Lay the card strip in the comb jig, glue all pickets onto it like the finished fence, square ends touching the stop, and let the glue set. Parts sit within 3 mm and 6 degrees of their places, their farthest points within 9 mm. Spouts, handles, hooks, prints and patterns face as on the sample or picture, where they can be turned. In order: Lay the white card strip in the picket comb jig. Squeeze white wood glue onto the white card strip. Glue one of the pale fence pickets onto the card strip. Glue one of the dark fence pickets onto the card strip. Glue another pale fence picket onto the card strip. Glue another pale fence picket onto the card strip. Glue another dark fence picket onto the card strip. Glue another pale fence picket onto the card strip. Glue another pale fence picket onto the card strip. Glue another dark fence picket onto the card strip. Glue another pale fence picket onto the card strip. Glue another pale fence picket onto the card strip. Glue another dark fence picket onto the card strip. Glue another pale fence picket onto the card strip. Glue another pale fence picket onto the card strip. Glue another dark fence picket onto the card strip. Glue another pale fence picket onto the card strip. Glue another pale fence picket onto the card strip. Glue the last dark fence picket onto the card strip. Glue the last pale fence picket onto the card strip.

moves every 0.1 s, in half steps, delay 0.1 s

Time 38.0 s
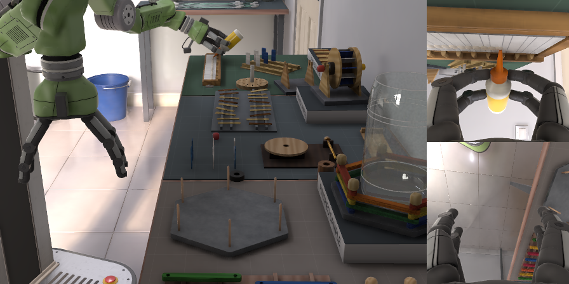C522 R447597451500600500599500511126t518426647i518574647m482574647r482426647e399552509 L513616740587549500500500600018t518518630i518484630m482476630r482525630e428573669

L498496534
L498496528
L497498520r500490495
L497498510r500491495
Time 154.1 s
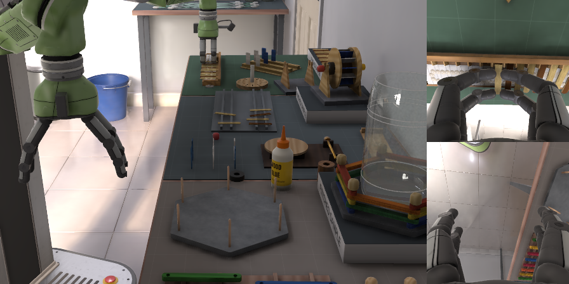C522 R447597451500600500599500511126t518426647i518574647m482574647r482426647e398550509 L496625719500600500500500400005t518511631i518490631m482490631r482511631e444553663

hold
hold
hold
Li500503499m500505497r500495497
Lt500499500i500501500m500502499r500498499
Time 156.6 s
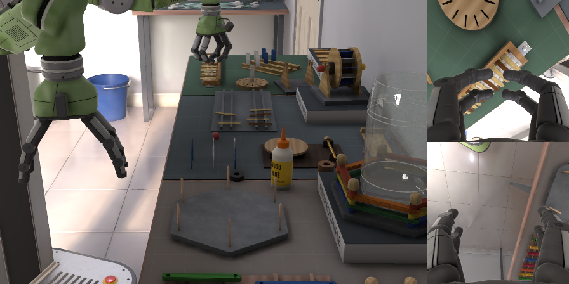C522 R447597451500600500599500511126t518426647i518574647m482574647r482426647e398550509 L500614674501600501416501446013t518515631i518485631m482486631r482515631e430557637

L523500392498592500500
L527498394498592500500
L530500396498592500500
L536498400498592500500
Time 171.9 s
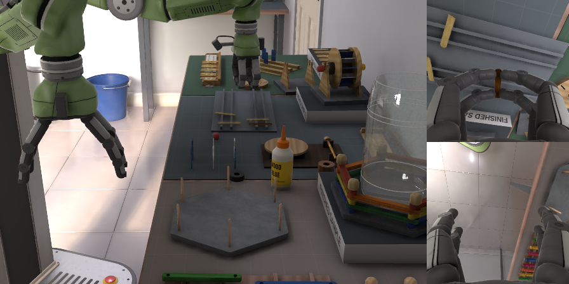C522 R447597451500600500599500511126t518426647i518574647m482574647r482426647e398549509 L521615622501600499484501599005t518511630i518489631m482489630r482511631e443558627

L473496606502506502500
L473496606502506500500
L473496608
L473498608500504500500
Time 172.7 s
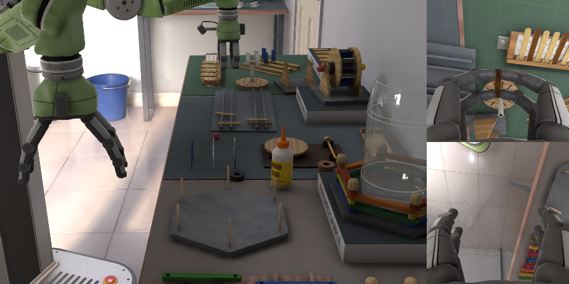C522 R447597451500600500599500511126t518426647i518574647m482574647r482426647e398549509 L510615666501600499492501600005t518511630i518489631m482489630r482511631e438560639

L473498606502506502500
L472500604502506502500
L472500604502504500500
L473500606502504500500
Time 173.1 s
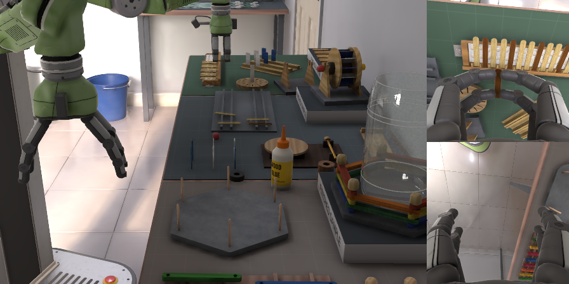C522 R447597451500600500599500511126t518426647i518574647m482574647r482426647e398549509 L505615688500600499496501600005t518511630i518489631m482489630r482511631e440559647

L473500606502506500500
L473502606
L473504606502504500500
L474506602
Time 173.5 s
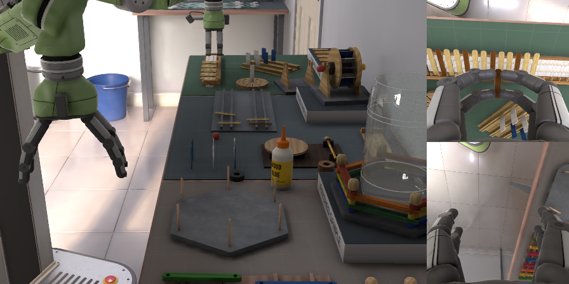C522 R447597451500600500599500511126t518426647i518574647m482574647r482426647e398549509 L499615711500600499500501600005t518511630i518489631m482489630r482511631e443557658

L476510594502502498500
L481512575
L485514551
L492512527502500500500
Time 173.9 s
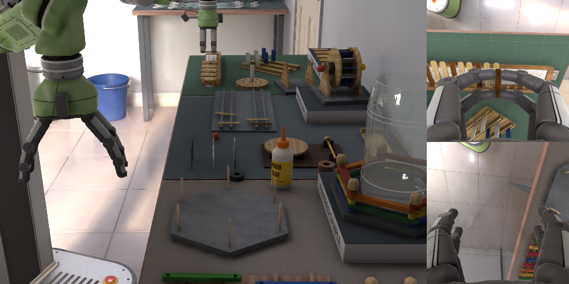C522 R447597451500600500599500511126t518426647i518574647m482574647r482426647e398549509 L495618727500600499501501600005t518511630i518489631m482489630r482511631e445555668

hold
hold
hold
hold
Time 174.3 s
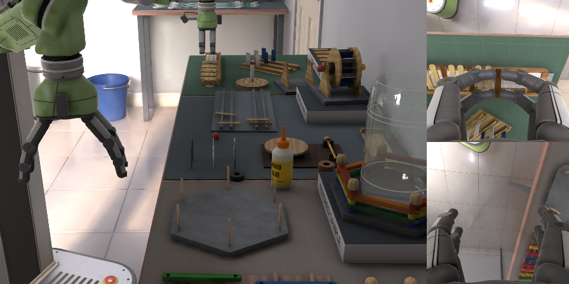C522 R447597451500600500599500511126t518426647i518574647m482574647r482426647e398549509 L495619728500600500501500600005t518511630i518489631m482489630r482511631e445555669

L498498500
L498500500
L498512500500502500500
L500526500
L500528500
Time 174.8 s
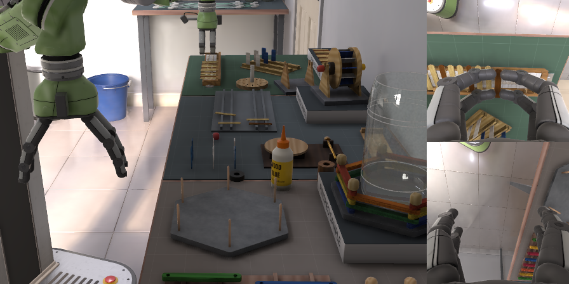C522 R447597451500600500599500511126t518426647i518574647m482574647r482426647e398549509 L495621728500600500502500600005t518511630i518489631m482489630r482511631e445556669

L500522500
L502512498
L506504498
hold
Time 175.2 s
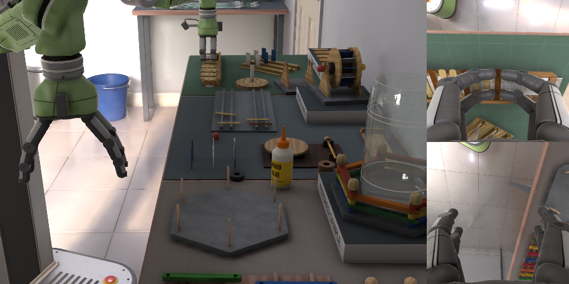C522 R447597451500600500599500511126t518426647i518574647m482574647r482426647e398549509 L496625728500600500502500600005t518511630i518489631m482489630r482511631e446557670

hold
L500500500
hold
Li500504498m500504498
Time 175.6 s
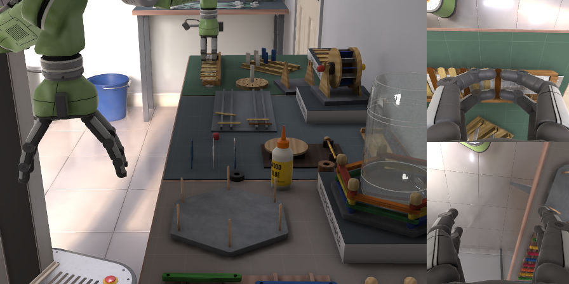C522 R447597451500600500599500511126t518426647i518574647m482574647r482426647e398549509 L496625728500600500502500600005t518511630i518489631m482489630r482511631e446557670

Lt500499499i500502499m500502499r500498499
Lt500501500i500499500m500499500r500501500
hold
Lt500502500i500497500m500498500r500502500
Lt500503500i500497500m500497500r500503500
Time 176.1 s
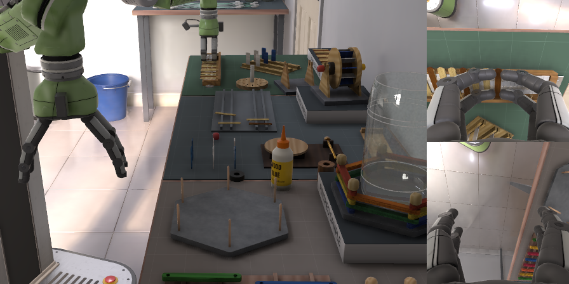C522 R447597451500600500599500511126t518426647i518574647m482574647r482426647e398549509 L496625728500600500502500600006t518511630i518489630m482489630r482511631e446557670

Li500497500
Li500497501m500497501
L498498498m500497501
L498490498
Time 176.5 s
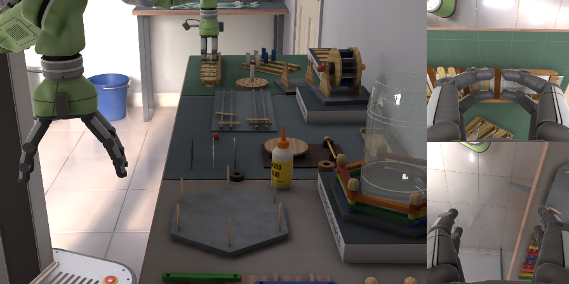C522 R447597451500600500599500511126t518426647i518574647m482574647r482426647e398549509 L496625728500600500502500600012t518514630i518486630m482486630r482514631e446556670

L498480494i500498501
L504468474i500499500m500501500r500501500
L509462445i500500499m500501500
L515466417i500501500
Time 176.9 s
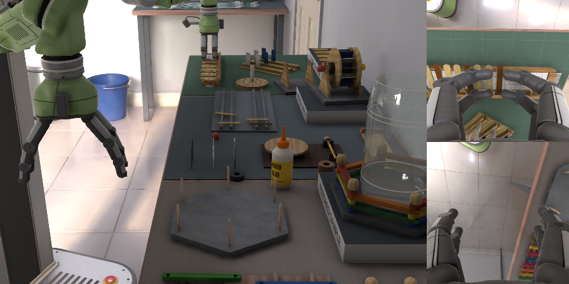C522 R447597451500600500599500511126t518426647i518574647m482574647r482426647e398549509 L497621725500600500502500600014t518514630i518485631m482485630r482514631e445557666

L520472399
L521480390
L521486388
L521490388
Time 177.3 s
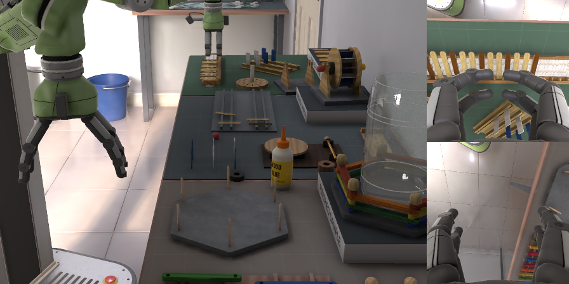C522 R447597451500600500599500511126t518426647i518574647m482574647r482426647e398549509 L501616704500600501502499600013t518514630i518486631m482485630r482515631e442559653

L523492388
L523494386498498500500
L523496386
L521498386
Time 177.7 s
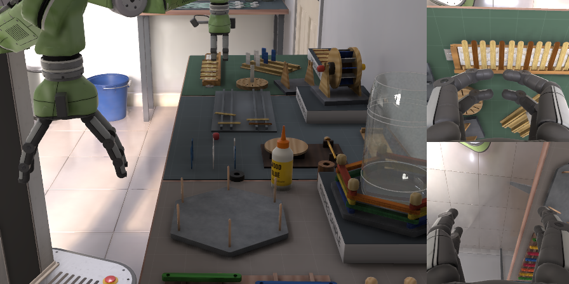C522 R447597451500600500599500511126t518426647i518574647m482574647r482426647e398549509 L506614681500600501501499600013t518514630i518486631m482485630r482515631e439559642

L523498388
L523498388498498500500
L523498388
L521498388
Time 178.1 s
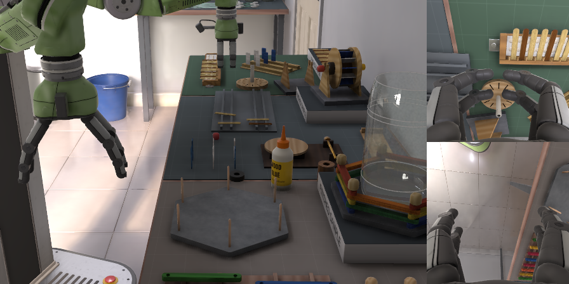C522 R447597451500600500599500511126t518426647i518574647m482574647r482426647e398549509 L511614661500600501500499600013t518514630i518486631m482485630r482515631e437559637

L521498388
L521498388
L523500388
L523500390498498500500
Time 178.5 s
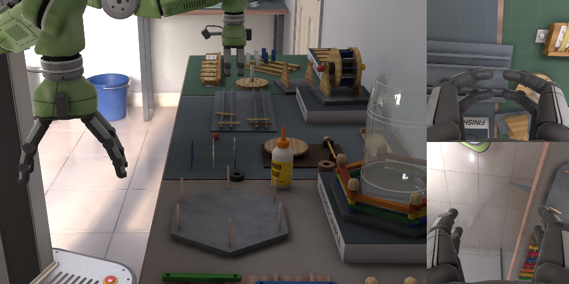C522 R447597451500600500599500511126t518426647i518574647m482574647r482426647e398549509 L516614634500600501500499600013t518514630i518486631m482485630r482515631e440557629

L523502390
Re502498498 L521504390e530500466
L521506390
L521508390
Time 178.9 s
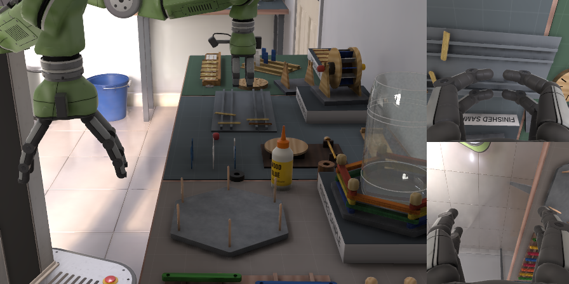C522 R447597451500600500599500511126t518426647i518574647m482574647r482426647e398549509 L521615611499600501499499600013t518514630i518486631m482485630r482515631e446556622

L521510390498498498500
L520520397
L520528405
L514534431
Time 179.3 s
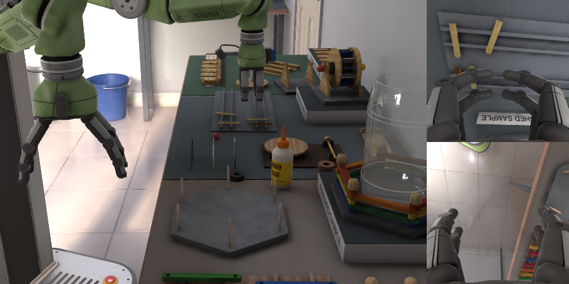C522 R447597451500600500599500511126t518426647i518574647m482574647r482426647e398549509 L526618589500600501498499600013t518514630i518486631m482485630r482515631e454554613

L508536459
L503532486
L500522498
L498512502
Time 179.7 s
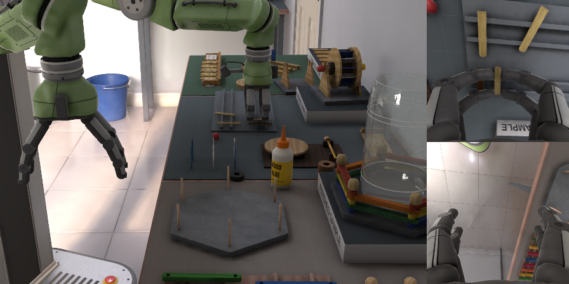C522 R447597451500600500599500511126t518426647i518574647m482574647r482426647e398549509 L528625581500600500498500600013t518514630i518486631m482485630r482515631e456555610

hold
hold
hold
Lt500499500i500502500m500501500r500498500
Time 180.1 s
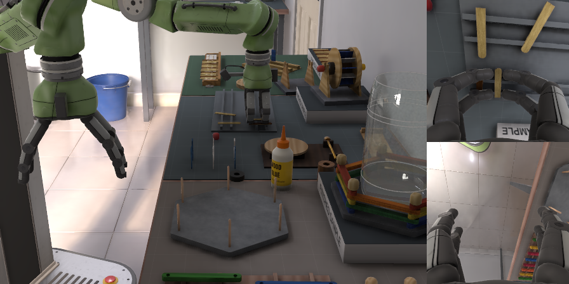C522 R447597451500600500599500511126t518426647i518574647m482574647r482426647e398549509 L527626581500600500498500600013t518514630i518486631m482485630r482515631e456556610

Lt500495500i500505500m500505500r500495500
Li500505500
Lt500496500i500505500m500505500r500495500
Lt501501500i500501500m500500501r500495500
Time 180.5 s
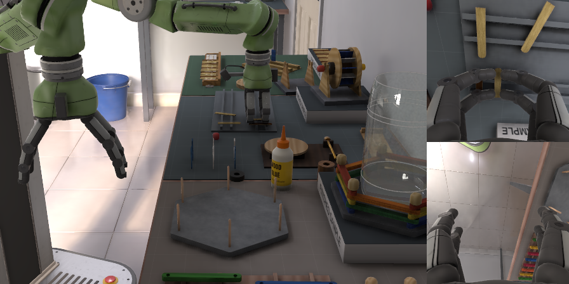C522 R447597451500600500599500511126t518426647i518574647m482574647r482426647e398549509 L528626581500600500498500600005t518511631i518489631m482489631r482511631e456556610

Lt501499498i500504497m500503498r500497498
L498500502t500498497i500506496m500506496r500495496
L498492502t500497498
L498480506m500505497
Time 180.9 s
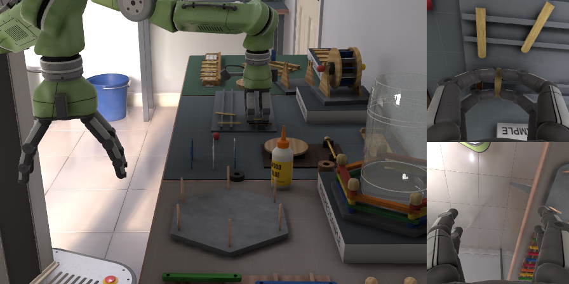C522 R447597451500600500599500511126t518426647i518574647m482574647r482426647e398549509 L527626581500600500498500600005t518511630i518490631m482489631r482511631e456555610

L494468524
L489462547
L483464575
L478470596
